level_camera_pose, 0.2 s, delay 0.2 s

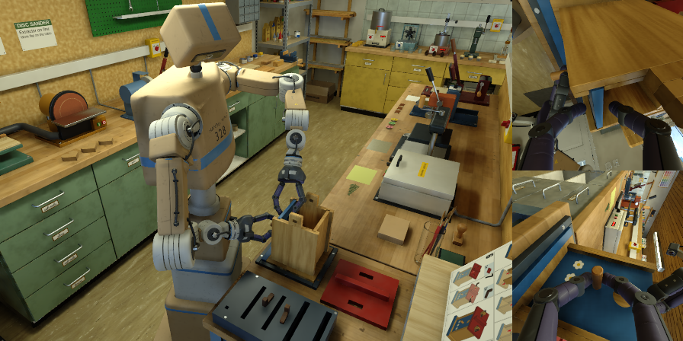R 69 751 905, 88 24 41, 15 -96 24, 8, tips 0 -13 145, 0 12 146. L 103 675 887, -13 77 -62, 83 -26 -50, 30, tips 0 23 146, 0 -23 146. Base. Camera 813, 0 51 86, 100 -1 0
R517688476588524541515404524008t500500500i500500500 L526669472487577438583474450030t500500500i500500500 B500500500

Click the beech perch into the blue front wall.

R518688476588524541515404524000t500512495i500482492
